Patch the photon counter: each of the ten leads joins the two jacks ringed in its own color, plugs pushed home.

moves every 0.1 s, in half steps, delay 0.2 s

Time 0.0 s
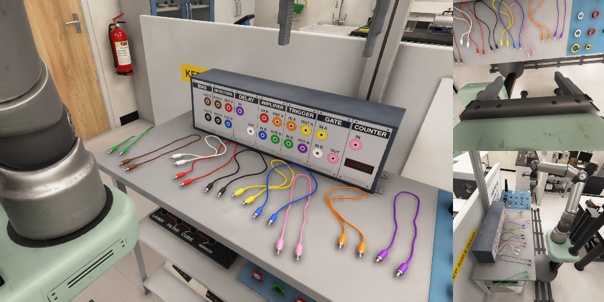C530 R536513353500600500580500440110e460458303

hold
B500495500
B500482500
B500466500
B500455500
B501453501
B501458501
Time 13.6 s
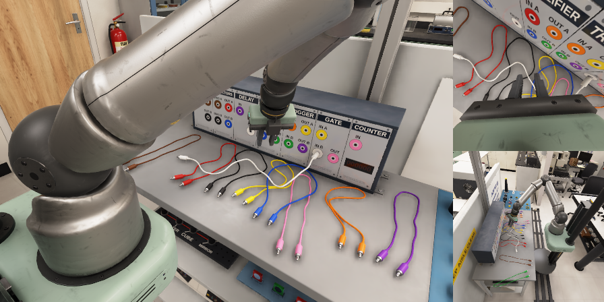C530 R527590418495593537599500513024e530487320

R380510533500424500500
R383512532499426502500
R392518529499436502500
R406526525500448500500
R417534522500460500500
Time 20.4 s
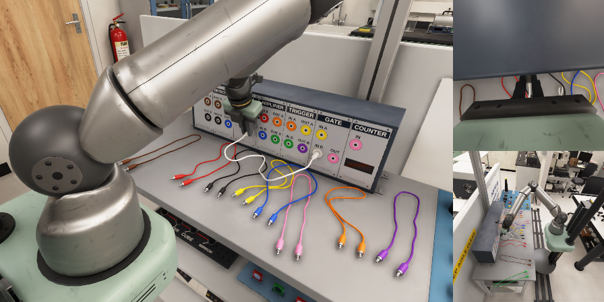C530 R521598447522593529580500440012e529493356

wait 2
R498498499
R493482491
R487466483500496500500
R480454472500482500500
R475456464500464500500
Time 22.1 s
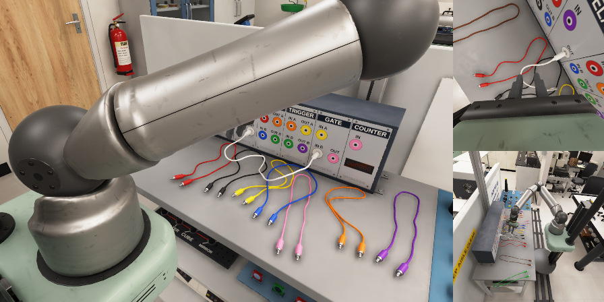C530 R508590426480593530584500554024e540505325

R478506466502418501500e501502517
R478506466502418501500e499498525
R479508464500418500500e500500528
R479506464500418500500e496492535
R479506464500418500500e496496537
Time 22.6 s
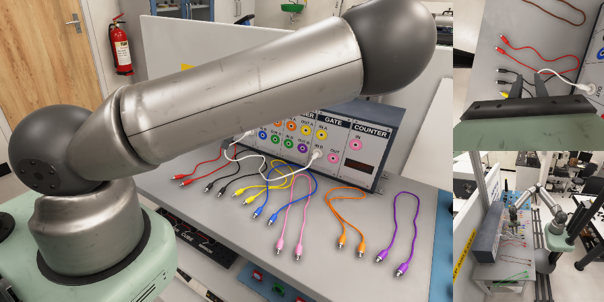C530 R502591416463593505514500599024e540508329

R479508464500418500500e500508535
R478514463500418500500e499506537
R477522461500420500500e490486540
R477534461500428500500
R479542462500438500500
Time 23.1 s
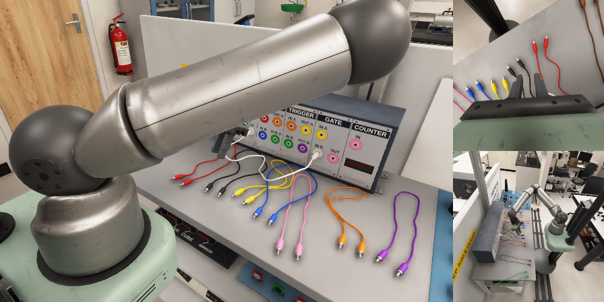C530 R496594406469593480446500584024e540508337

R484536472500456500500
R490526482500476500500
R494514490500490500500
R498506496500496500500
hold
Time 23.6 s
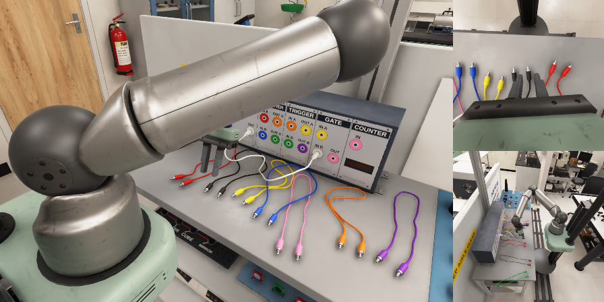C530 R491603398482593467412500548024e540510344

hold
hold
R501520503500500500495e495496516
R502540504e491492527
R502540504e495502525
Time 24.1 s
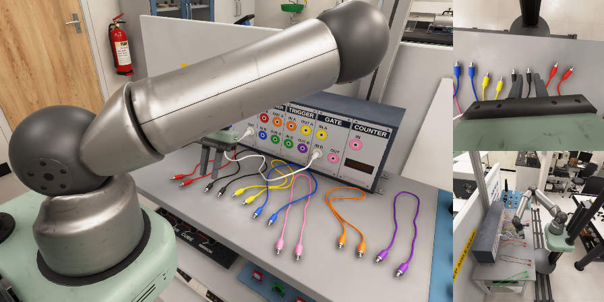C530 R491604397483593467411500546024e540510345

R502530501
R500522500
R500514500
R500506500
R500502500500498500481
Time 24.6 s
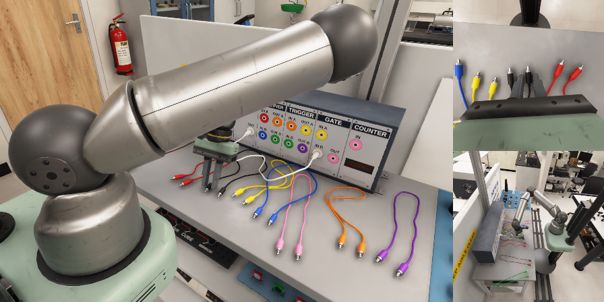C530 R491613398483593467411500546019e539512350

hold
hold
hold
R500496500500502500500
R500480500500508500500
R499460502500516500500
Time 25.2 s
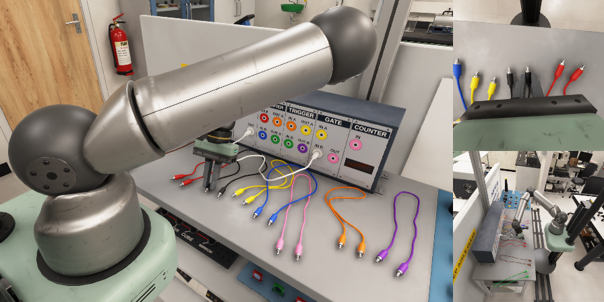C530 R491614398483593466411500545012e539512350

R495442509500534500500
R491434518500554500500
R485450533500570500500
R478474545499580502500
R476486551499584502500e489474496
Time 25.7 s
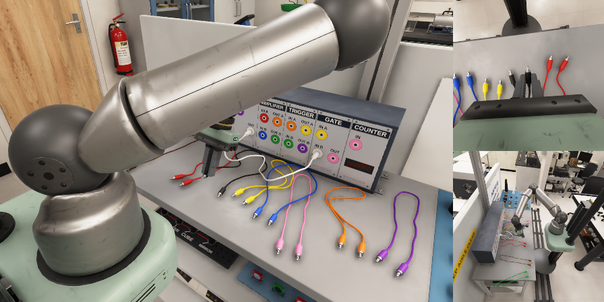C530 R490602400475593472426500567012e538504343

R476490551500584500500e482462499
R476490551500584500500
R476490551500584500500
R477490549500584500500
R477490549500586500500
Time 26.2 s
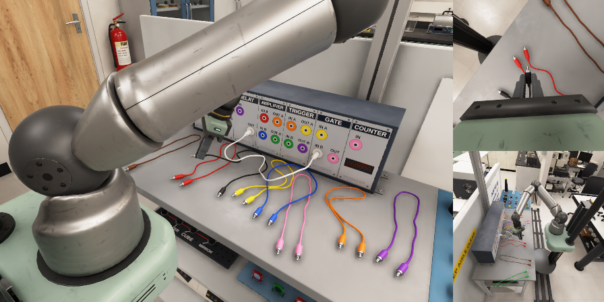C530 R484597413462593498496501600012e534496342

R476488551500586500500
R476490551500584500500e396404564
R477492549500584500500e370404576
R480490549501580498500e364422575
R486490538501562498500e391450554
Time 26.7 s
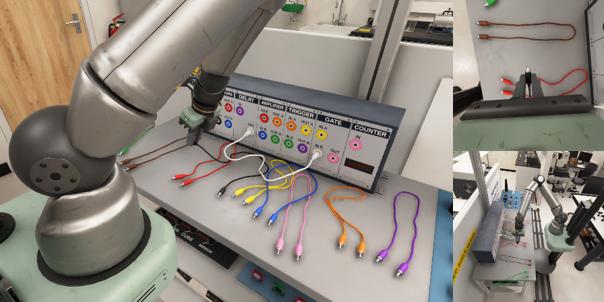C530 R477594427473593526570501572012e516475353

R492492525500540500500e438476530
R496496519499530502500e479496515
R495498520499530502500e503506511
R494498522500530500500e508510510
R497496528500536500500e511514513
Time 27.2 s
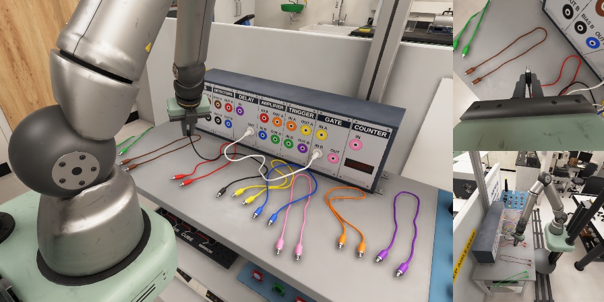C530 R474592437491593536597500524012e493464366

R502496550500554500500e524530526
R510498573500572500500e544556543
R521498589500574500500e559580554
R531502593500568500500e567600556
R532510580501554498500e561606550
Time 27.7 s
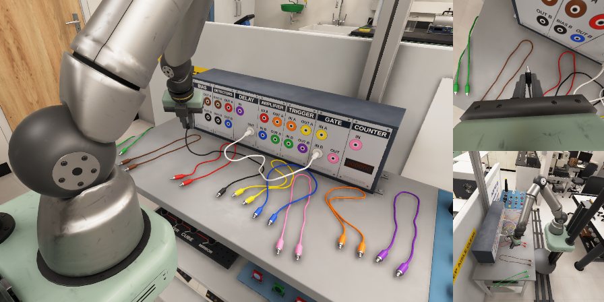C530 R474591449507593536598500482012e499471372

R529520561501538498500e550602541
R521526538503522499500e534580529
R514530520e523558516
R504520509500502500500e516538508
R501508503e512524503
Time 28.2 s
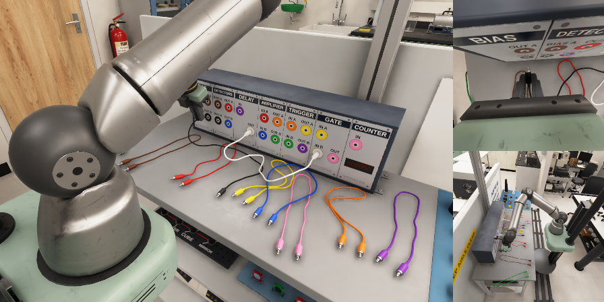C530 R482596469522593530580500440012e515501385

hold
hold
hold
R505500508
R510500515500498500500
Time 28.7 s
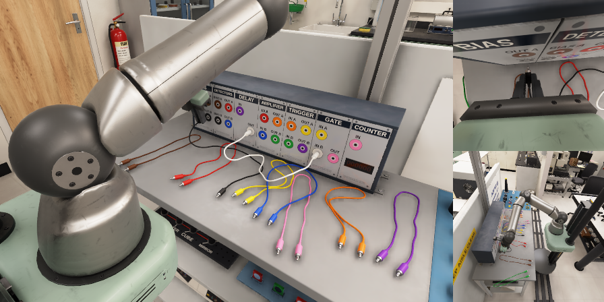C530 R482598470523593530580500440012e516504386

R511502516
R511500513
R510498515503500499500
R514498520504500498500
R515500521504500498500
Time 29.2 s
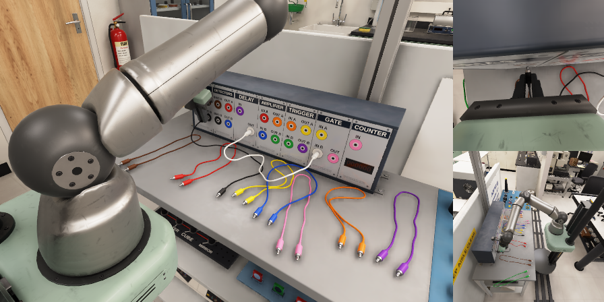C530 R484598472522593530581500441012e517505387

R517500522
R513500517
R511500516
R505500508
R500500500503498499500
